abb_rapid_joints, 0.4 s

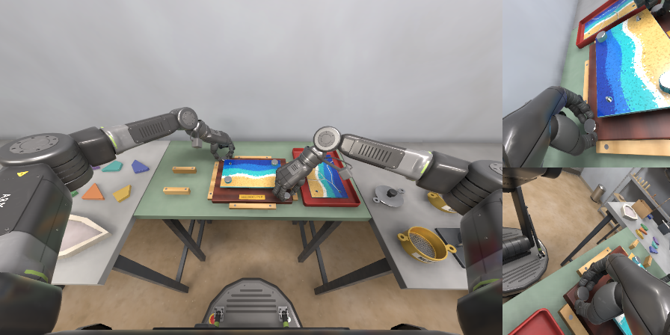R joints 80 45 -88 98 115 -67 -68, 402 -122 36, -1 0 -100, -39 92 1, 22, tips 15 27 124, 23 64 125, 7 64 125, -10 40 66, -21 39 60. L joints 88 32 -98 70 113 -48 -40, 583 113 36, 0 0 -100, -39 92 0, 21, tips 15 -28 124, 24 -64 125, 6 -64 125, -10 -40 66, -22 -39 59. Torso joints 297. Base. Head 0 46. Camera 92 0 525, 66 0 -75, 0 -100 0
T_ROB_R: MoveAbsJ [79.9,45.4,-88.5,98.3,115.0,-67.4,-68.5], vmax, fine, tool0;
T_ROB_R: g_MoveTo 22.0;
T_ROB_R: Set_thumb [15.3,27.1,124.1];
T_ROB_R: Set_index [23.3,64.0,125.1];
T_ROB_R: Set_middle [6.6,64.2,124.9];
T_ROB_R: Set_ring [-9.5,40.1,65.9];
T_ROB_R: Set_little [-21.4,38.7,59.6];
T_ROB_L: MoveAbsJ [87.5,32.3,-97.9,69.9,113.1,-48.0,-40.4], vmax, fine, tool0;
T_ROB_L: g_MoveTo 21.0;
T_ROB_L: Set_thumb [15.0,-28.1,124.4];
T_ROB_L: Set_index [24.1,-64.1,125.4];
T_ROB_L: Set_middle [6.0,-64.2,125.0];
T_ROB_L: Set_ring [-10.0,-40.3,65.8];
T_ROB_L: Set_little [-21.6,-39.1,59.5];
Set_torso [296.8];
Set_base [0.0,0.0,0.0];
Set_head [0.0,46.2];

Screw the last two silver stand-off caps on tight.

T_ROB_R: g_MoveTo 5.0;
T_ROB_R: Set_thumb [15.3,36.6,122.4];
T_ROB_R: Set_index [23.5,59.6,124.4];
T_ROB_R: Set_middle [5.6,59.9,124.3];
T_ROB_R: Set_ring [-9.5,40.1,63.9];
T_ROB_R: Set_little [-21.4,39.7,58.6];
T_ROB_L: g_MoveTo 5.2;
T_ROB_L: Set_thumb [15.7,-36.0,122.7];
T_ROB_L: Set_index [23.2,-59.1,124.8];
T_ROB_L: Set_middle [6.0,-60.7,124.4];
T_ROB_L: Set_ring [-10.1,-40.1,65.3];
T_ROB_L: Set_little [-20.6,-39.1,58.5];
Set_base [-0.1,-0.1,0.0];
